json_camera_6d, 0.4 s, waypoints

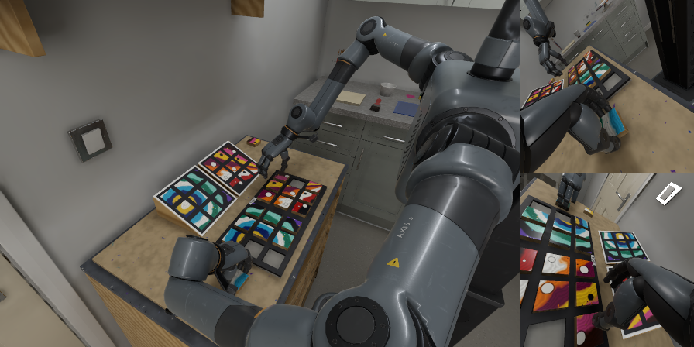R 50 -9 962, -4 80 60, -89 24 -38, 62, tips 16 8 124, 27 86 125, 6 86 125, -13 40 66. L -63 264 665, -4 80 60, -55 49 -68, 48, tips 16 -13 124, 26 -78 125, 6 -78 125, -13 -40 67. Base. Camera 645, 3 -80 -60
{"right": {"position": [0.050, -0.009, 0.962], "rotation": [0.450, 0.549, -0.705, -0.892, 0.240, -0.383], "gripper": 0.062, "thumb": [0.016, 0.008, 0.124], "index": [0.027, 0.086, 0.125], "middle": [0.006, 0.086, 0.125], "ring": [-0.013, 0.040, 0.066]}, "left": {"position": [-0.063, 0.264, 0.665], "rotation": [0.836, 0.353, -0.420, -0.548, 0.487, -0.680], "gripper": 0.048, "thumb": [0.016, -0.013, 0.124], "index": [0.026, -0.078, 0.125], "middle": [0.006, -0.078, 0.125], "ring": [-0.013, -0.040, 0.067]}, "base": [0.000, 0.000, 0.000]}

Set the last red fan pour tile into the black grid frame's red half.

{"right": {"position": [0.050, -0.051, 1.018], "rotation": [0.235, 0.587, -0.774, -0.971, 0.109, -0.212], "gripper": 0.062, "thumb": [0.017, 0.008, 0.124], "index": [0.027, 0.086, 0.125], "middle": [0.006, 0.086, 0.125], "ring": [-0.013, 0.040, 0.066]}, "left": {"position": [-0.062, 0.263, 0.664], "rotation": [0.837, 0.354, -0.418, -0.546, 0.486, -0.683], "gripper": 0.031, "thumb": [0.017, -0.026, 0.122], "index": [0.026, -0.075, 0.124], "middle": [0.006, -0.071, 0.123], "ring": [-0.013, -0.040, 0.064]}, "base": [0.000, 0.000, 0.000]}
